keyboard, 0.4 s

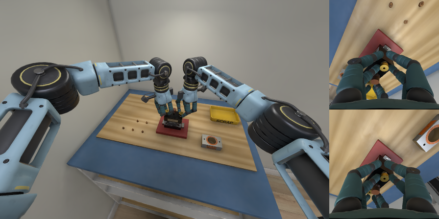R 97 401 429, -7 100 -4, 43 -1 -90, 5, tips 19 -13 129, 19 8 128, -19 18 130, -19 -16 131. L -3 401 428, 7 100 4, -43 0 90, 4, tips 19 12 129, 19 -9 128, -19 -16 131, -19 17 131. Base. Camera 1385, 0 67 74, 100 0 0

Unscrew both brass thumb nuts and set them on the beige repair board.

R> r3 x5 thumb 0 9 -5 index 0 -15 -6 middle 0 -15 -6 ring 0 14 -8 L> a1 r2 q1 x4 thumb 0 -9 -4 index 0 15 -6 middle 0 15 -7 ring 0 -15 -7
